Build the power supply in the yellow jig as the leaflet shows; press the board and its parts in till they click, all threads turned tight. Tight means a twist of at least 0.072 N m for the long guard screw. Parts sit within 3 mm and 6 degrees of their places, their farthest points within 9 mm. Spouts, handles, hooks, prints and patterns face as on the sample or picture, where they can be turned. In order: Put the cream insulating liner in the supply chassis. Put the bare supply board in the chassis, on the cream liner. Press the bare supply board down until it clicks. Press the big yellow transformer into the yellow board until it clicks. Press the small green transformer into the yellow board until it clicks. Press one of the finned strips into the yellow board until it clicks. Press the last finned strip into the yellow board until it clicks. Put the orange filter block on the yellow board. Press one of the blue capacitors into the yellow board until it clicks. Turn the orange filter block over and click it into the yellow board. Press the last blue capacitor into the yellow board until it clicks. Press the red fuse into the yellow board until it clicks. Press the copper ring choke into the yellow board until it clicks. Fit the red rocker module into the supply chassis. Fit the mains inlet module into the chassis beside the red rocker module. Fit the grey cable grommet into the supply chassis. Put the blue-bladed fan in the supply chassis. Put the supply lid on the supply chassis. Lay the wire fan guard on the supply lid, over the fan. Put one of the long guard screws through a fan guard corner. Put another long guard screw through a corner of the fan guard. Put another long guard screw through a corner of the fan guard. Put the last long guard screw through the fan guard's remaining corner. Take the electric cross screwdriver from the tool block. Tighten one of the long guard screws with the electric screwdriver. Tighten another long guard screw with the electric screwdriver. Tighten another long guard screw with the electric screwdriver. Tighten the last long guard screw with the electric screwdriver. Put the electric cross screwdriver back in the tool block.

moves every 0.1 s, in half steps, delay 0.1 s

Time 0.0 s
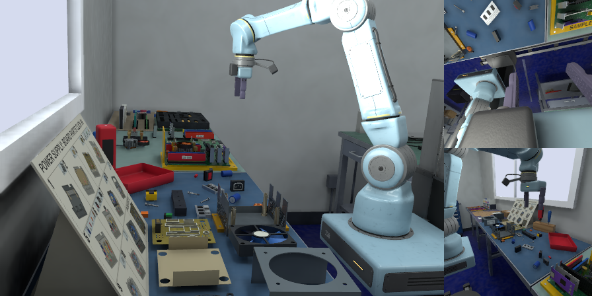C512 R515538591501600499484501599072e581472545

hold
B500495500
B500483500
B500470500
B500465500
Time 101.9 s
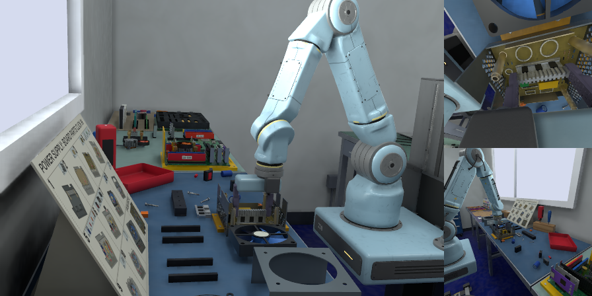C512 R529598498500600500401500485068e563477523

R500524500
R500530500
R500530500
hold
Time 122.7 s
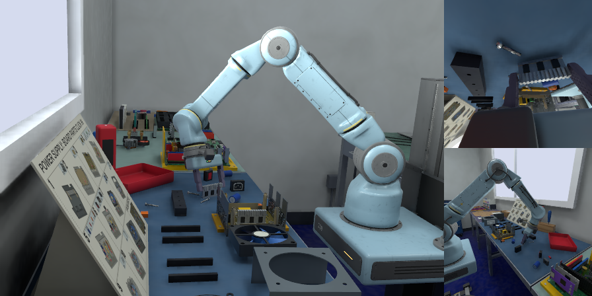C512 R489601546520595475578500563072e535497543

R500500500527500523500
R500500500526500521500
R500500500521500516500
R498500501515500513500
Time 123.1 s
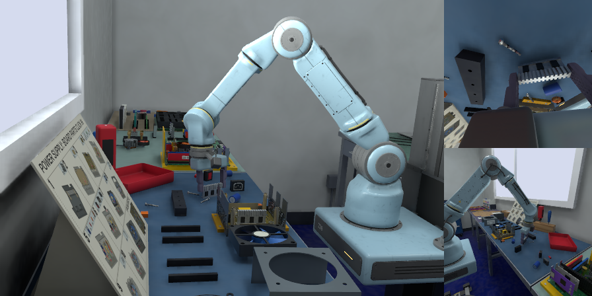C512 R489601546505600494578500563072e540491534

R501500502
R503500501504500503500
hold
hold
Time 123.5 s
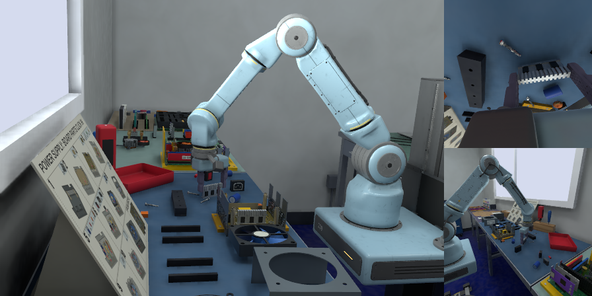C512 R489601547500600500578500563072e542490531

R501500502500500500460
R500500500500500500460
R500500500500500500460
R500500500500500500490
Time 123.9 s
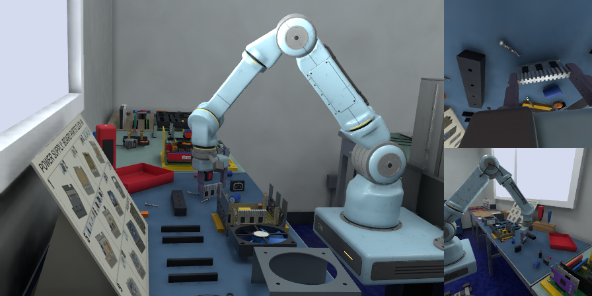C512 R489601547500600500578500563069e542490531

R500500500499500498490
R500500500500500500490
R500500500500500500500
hold
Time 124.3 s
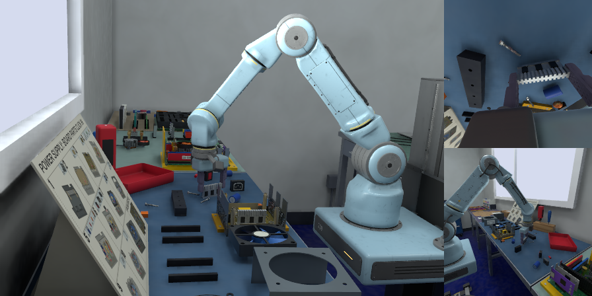C512 R489601547500600500578500563068e542490531

hold
hold
R504476494500502500500
R508452485500506500500
R521444465500514500500
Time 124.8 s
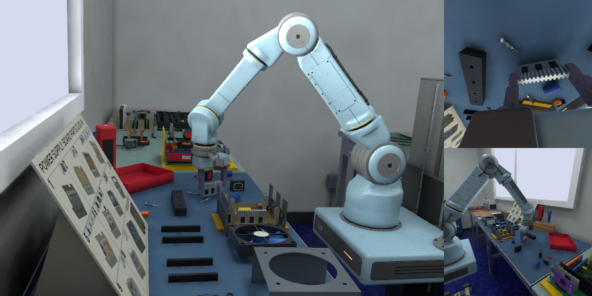C512 R490598546501600500579500562068e543489530

R531452445500522500500
R540456427500528500500
R546458420500532500500
R547462422500532500500
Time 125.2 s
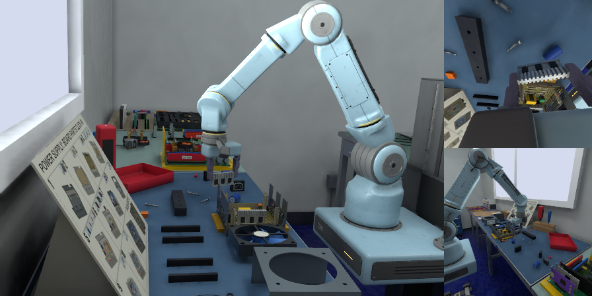C512 R496587533500600500588500547068e555482523

R541468429500528500500
R529478446499520498500
R520490464499514498500
R517498472500512500500
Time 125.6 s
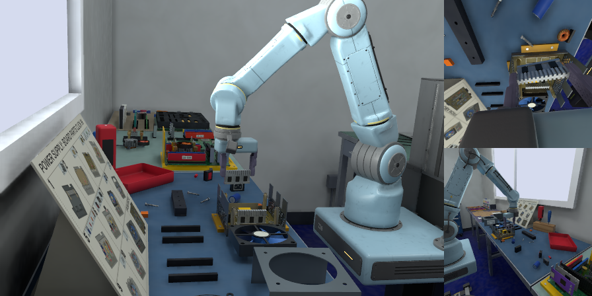C512 R504581519500600500596500530068e566477517

R516502470500512500500
R516508470500512500500
R516512472500510500500
R514518478500508500500
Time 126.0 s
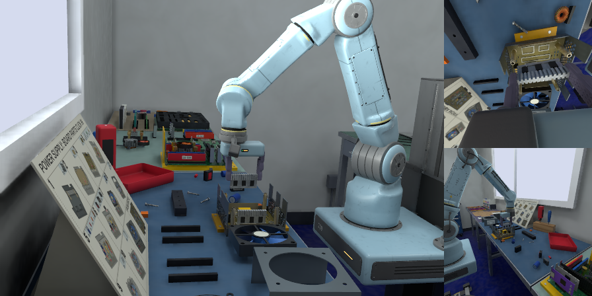C512 R507582513500600500598500521068e568476514

R511528481500508500500
R508540485500506500500
R506550490500504500500
R502550495
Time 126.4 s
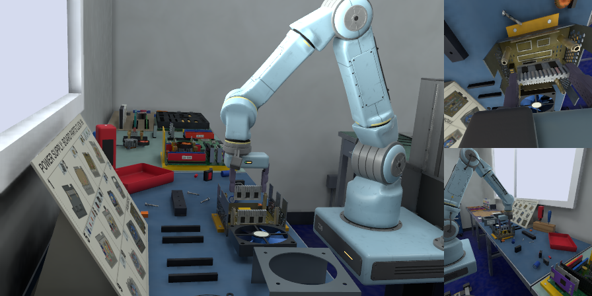C512 R510589509500600501599500516068e567478511

R501544497
R500526500
hold
hold
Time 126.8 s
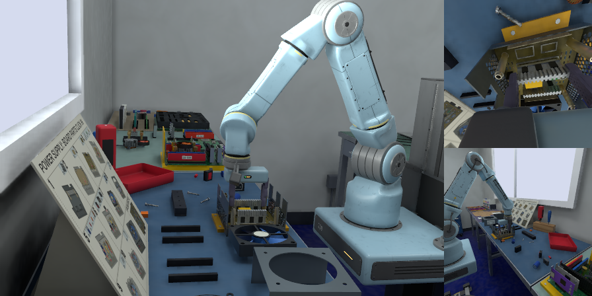C512 R510597509500600501599500515068e561481508

hold
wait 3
R500504500
R501510497
R501512497
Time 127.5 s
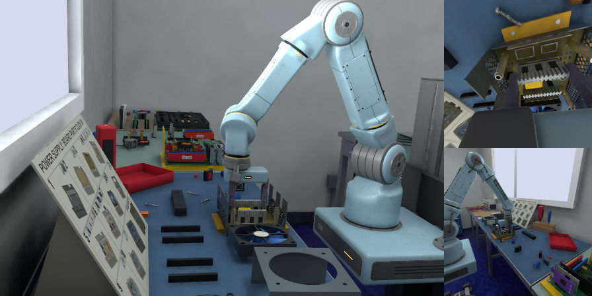C512 R510597508500600501599500515068e561482508

R500508500
hold
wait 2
R500510500
R500518500
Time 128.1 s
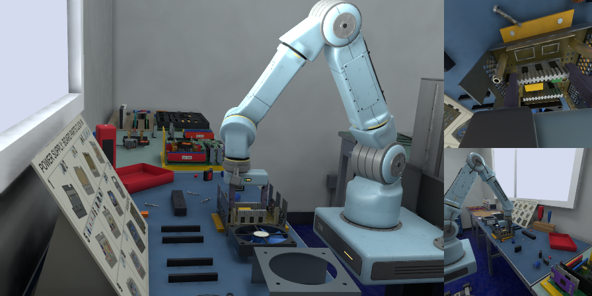C512 R510598508500600500599500515068e560482508

R500524500
R500530500
hold
R500530500
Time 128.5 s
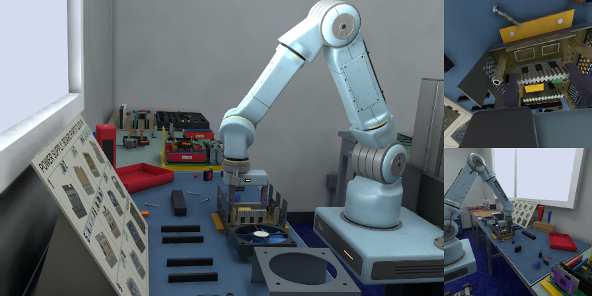C512 R510599508502600501599498515068e559483507

hold
hold
R498514501499500503500
R498502501500500500510
R498500501
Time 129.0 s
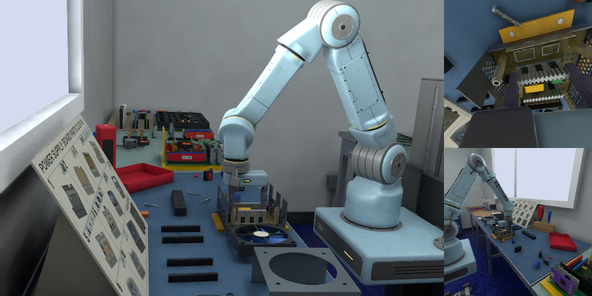C512 R510599508502600501599498515068e559483507

hold
hold
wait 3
R499500498
R499498498
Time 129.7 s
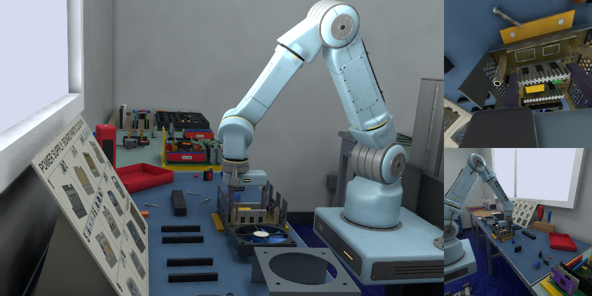C512 R510599508502600501599498515072e559483507

R500486500
R500474500
R500464500
R498458501500498500460
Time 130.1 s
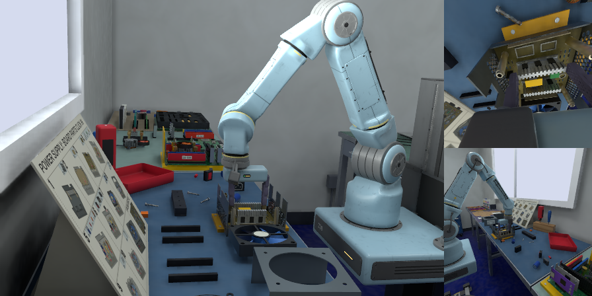C512 R510595508502600501599498515072e561482508

R496454500499496503460
R490458498499492503460
R488466499499490503467
R488476499500490504500
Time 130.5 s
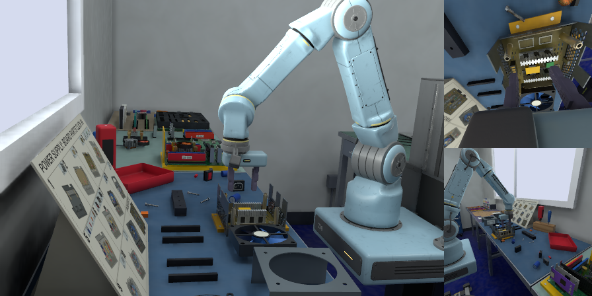C512 R508586508501600500598499519041e566478510

R481478498499484507500
R471478496498476510500
R463482498499470512500
R458486496501466515500
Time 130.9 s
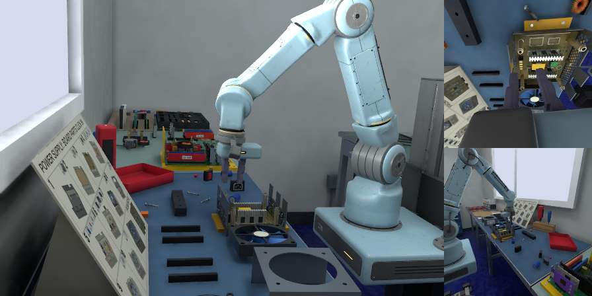C512 R503581508495600499594505533028e568477513

R458490496501464515500
R458492496501464515500
R458492496503466516500
R458492496503466516500
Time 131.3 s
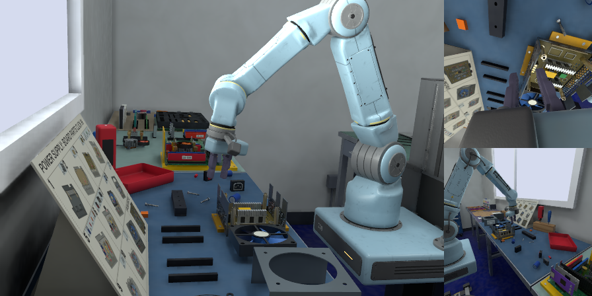C512 R494579507484599497581515557028e566477515

R458494496505466515500
R456498497506464517500
R457502494506464517500
R458504496508466516500
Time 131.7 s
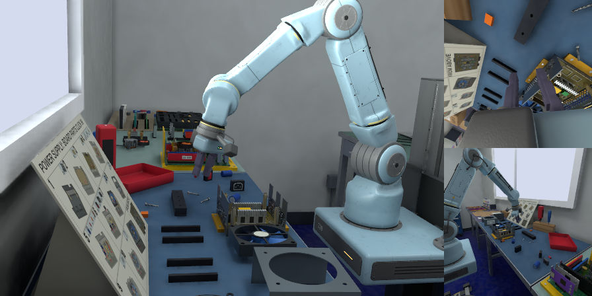C512 R485578506473596495561520577028e563478516

R458508496508468516500
R458512496509466518500
R459514498511468517500
R458514496511468517500
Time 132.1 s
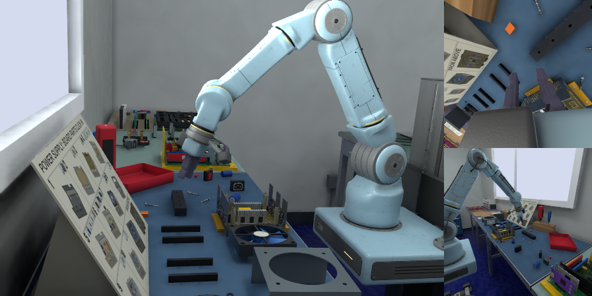C512 R475580506463593494537521591028e558481518

R457516494511468519500
R456514497513468518500
R458514496515468517500
R458514496513468518500
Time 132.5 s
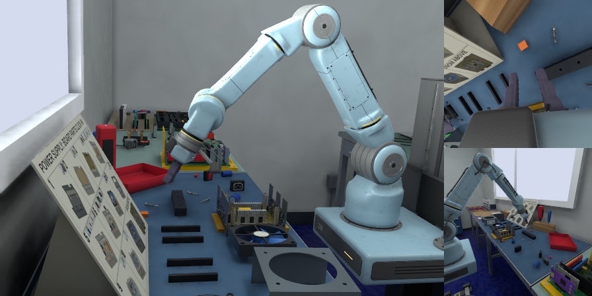C512 R466583505454588492511514598028e552484520

R460514495513470518500
R462512499515472517500
R470510497513478514500
R477506498510486511500
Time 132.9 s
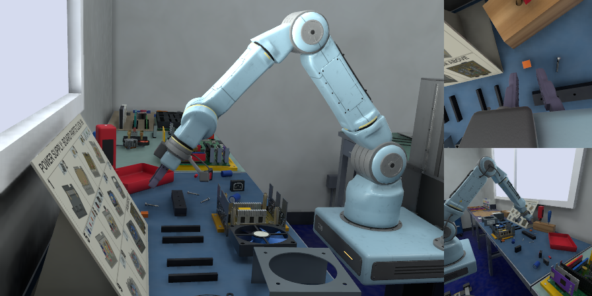C512 R457586504445583490487503599028e546488521

R488504499505492506500
hold
hold
hold
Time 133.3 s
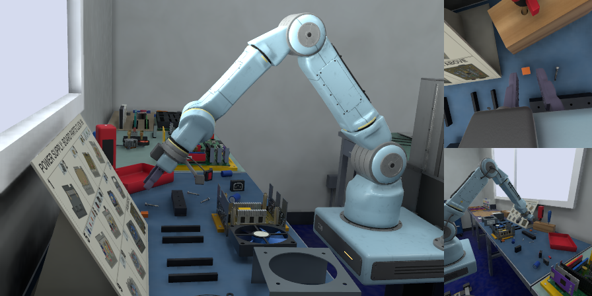C512 R455587504443581490482500598028e544490521

hold
R500500500
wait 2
R500520500
R500540500
R500552500
R500550500
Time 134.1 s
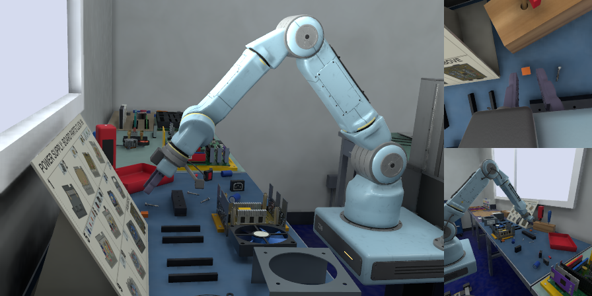C512 R455591504443581490482500598028e542491520

R500550500
R500546500
R500536500
R500524500
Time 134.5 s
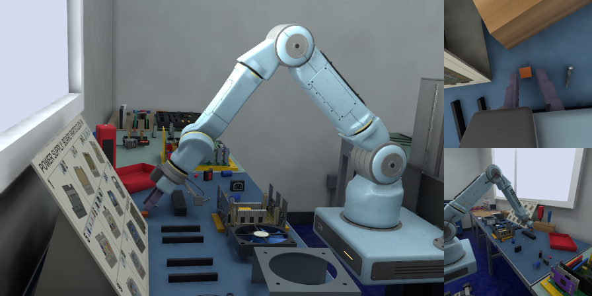C512 R455601504443581490483500598028e536497518

R501512502
R500504504
hold
hold
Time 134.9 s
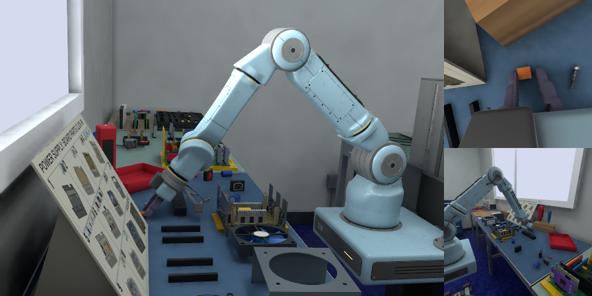C512 R455605505443581490483500598028e535499518

R500500500500500500472
hold
hold
hold
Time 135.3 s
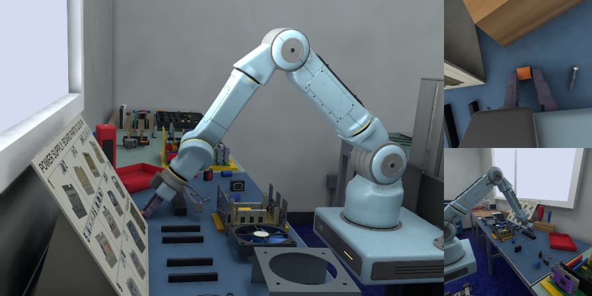C512 R455605505443581490483500598019e534499518

hold
hold
hold
hold
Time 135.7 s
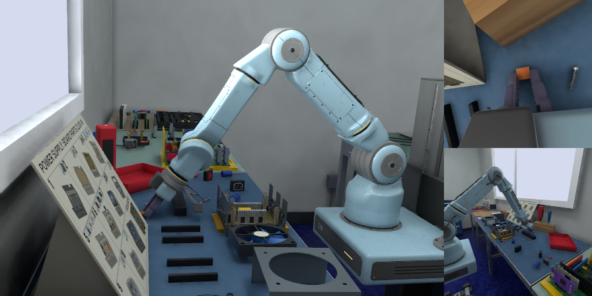C512 R455605505443581490483500598018e534499518

R504488500507496497500
R508478498515492495500
R512478497522490494500
R513486496527488491500
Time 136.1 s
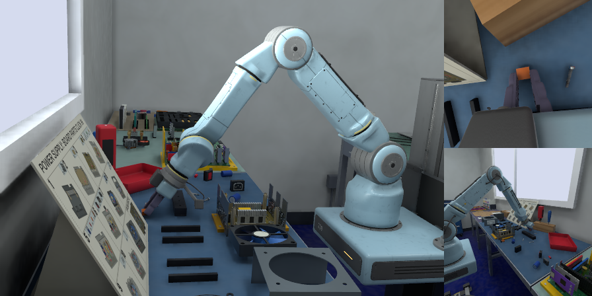C512 R456602505445583493480495598018e536497516

R516492497530486488500
R516492497531484487500
R516492497532484484500
R518492496532484484500
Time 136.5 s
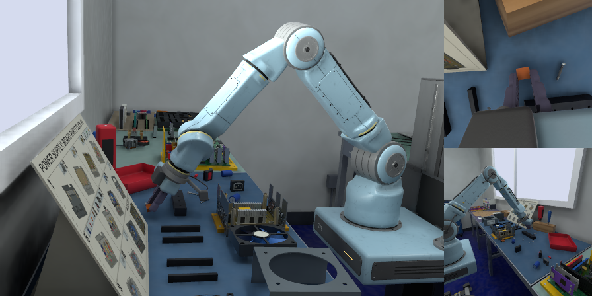C512 R459600504452588505468477592018e541496506

R518494496530484483500
R516494497530484483500
R516494497529484482500
R518494496529482482500
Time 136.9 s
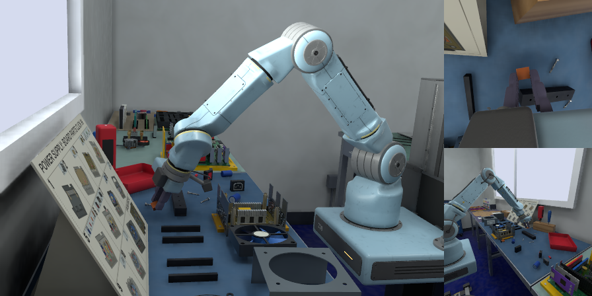C512 R463598503461590518455464582018e543498499

R517496498529482482500
R518500496528484480500
R518502496527484478500
R518502496527484478500
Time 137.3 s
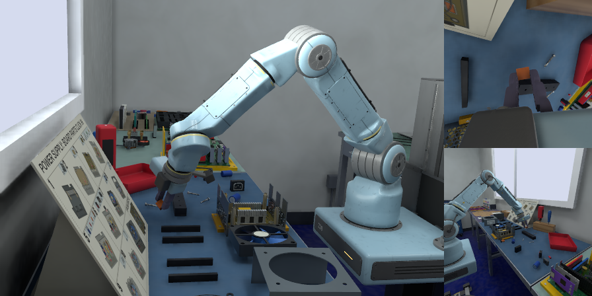C512 R467597503472589535438455564018e544500494

R518502496524484477500
R518504496524484477500
R516502497525484474500
R518502496525484474500
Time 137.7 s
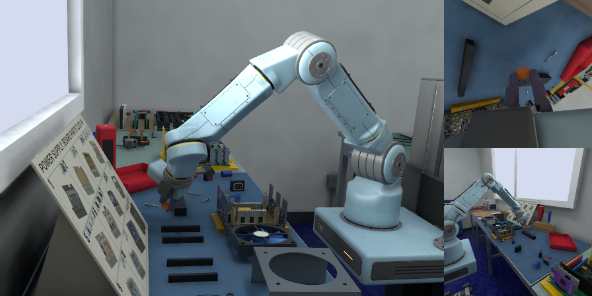C512 R470598502481586547425457550018e543504490

R516502497524486475500
R518500496523486473500
R517502494522486472500
R517502494522486472500
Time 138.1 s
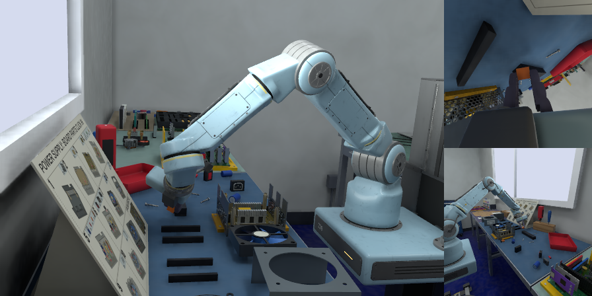C512 R474598501493578562411467531018e542509485

R518502496522488472500
R516500497522488472500
R516502497521488470500
R516506497517490472500
